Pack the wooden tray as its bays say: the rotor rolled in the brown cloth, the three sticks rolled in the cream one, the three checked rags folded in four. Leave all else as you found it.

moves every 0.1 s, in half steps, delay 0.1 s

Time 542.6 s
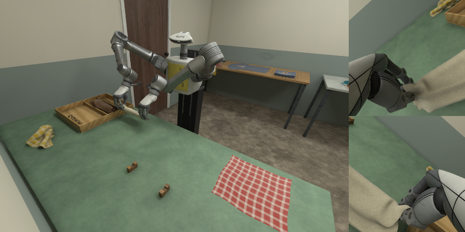C530 R415622496497600494446494416000t517541634i527556636m505556636r489551632e398522584 L459622467497600496559505580000t518453633i529440636m506445635r488448632e551528468

R515494539502504501500t504531485 L510494533500504500500t503474487
R515496539500504500500t504531485 L510496533499504502500t503474487e495494504
R515496539t504531485 L510498533t503474487
R514498541500502500500t504531486 L510498533500504500500t503474487
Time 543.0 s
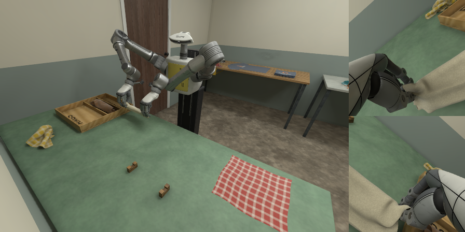C530 R418621504496600494444493418000t517541634i527556636m505556636r489551632e398520588 L461621474496600495561506579000t518453633i529440636m506445635r488448632e551527469

R510498530t504531486e504494505 L506498525t503474487
R506498512502502501500t504531485 Lt503474487
Rt504531485 Lt503474487
R500498500500500500500t504531485 L502498501t503474487
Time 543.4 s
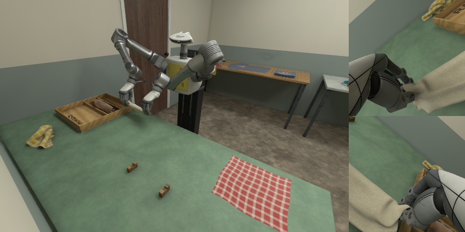C530 R420621510496600494443493418000t517541634i527556636m505556636r489551632e398518590 L462621479496600495563507578000t518453633i529440636m506445635r488448632e550526469

Rt504531485 Lt503474487
Rt504531485 Lt503474487
R503498502t504531486 Lt503474487
Rt504531486 Lt503474487
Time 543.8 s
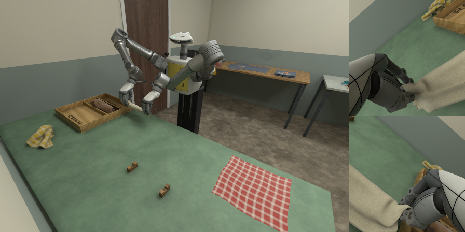C530 R420621510496600494443493418000t517541634i527556636m505556636r489551632e398518590 L462621479496600495563506578000t518453633i529440636m506445635r488448632e550526469

Rt504531485 Lt503474487
Rt504531485 Lt503474487
Rt504531485 Lt503474487
Rt504531485 Lt503474487 B500499500
Rt504531485 Lt503474487 B500498500
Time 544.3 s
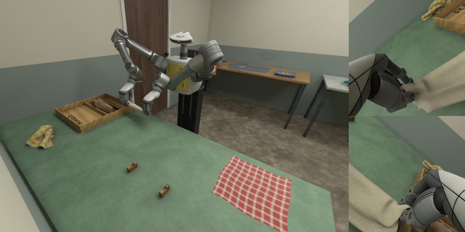C530 R420621510496600494443493418000t517541634i527556636m505556636r489551632e398518590 L462621479496600495563506578000t518453633i529440636m506445635r488448632e550526469

Rt504531486 Lt503474487 B500496500
Rt504531486 Lt503474487 B500494500
Rt504531485 Lt503474487 B500493500
Rt504531485 L500498503t503474487 B500492500
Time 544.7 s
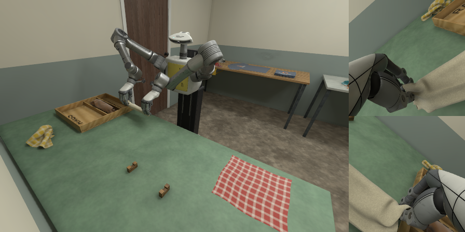C530 R419621511496600494443493418000t517541634i527556636m505556636r489551632e397518591 L461621480496600495563506578000t518453633i529440636m506445635r488448632e549526470

Rt504531485 Lt503474487 B500491500
Rt504531485 Lt503474487 B500491500
Rt504531485 Lt503474487 B500490500
Rt504531486 Lt503474487 B500490500
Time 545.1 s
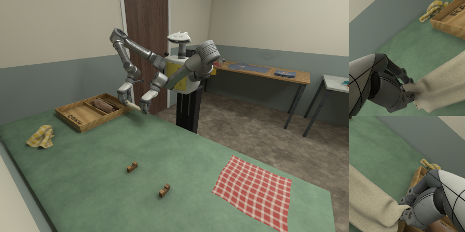C530 R416621513496600494443493418000t517541634i527556636m505556636r489551632e394518593 L458621482496600495563506578000t518453633i529440636m506445635r488448632e546526472

Rt504531486 Lt503474487 B500489500
Rt504531485 Lt503474487 B500490500
Rt504531485 Lt503474487 B501490501
Rt504531485 Lt503474487 B501490500
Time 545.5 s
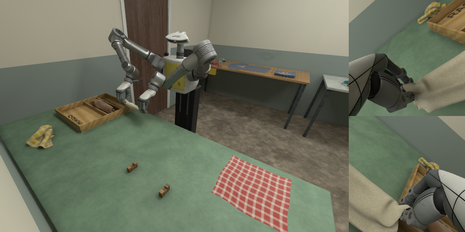C530 R412621516496600494443493418000t517541634i527556636m505556636r489551632e390518596 L454621485496600495563506578000t518453633i529440636m506445635r488448632e543526475

Rt504531485 Lt503474487 B500491500
Rt504531485 Lt503474487 B500492500
Rt504531486 Lt503474487 B500493500
Rt504531486 Lt503474487 B500495500
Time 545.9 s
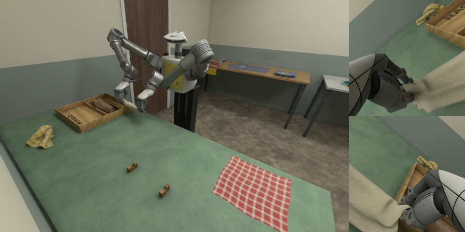C530 R409621518496600494443493418000t517541634i527556636m505556636r489551632e387518598 L451621487496600495563506578000t518453633i529440636m506445635r488448632e540526477

Rt504531485 Lt503474487 B500497500
Rt504531485 Lt503474487 B500498500
Rt504531485 Lt503474487
Rt504531485 Lt503474487
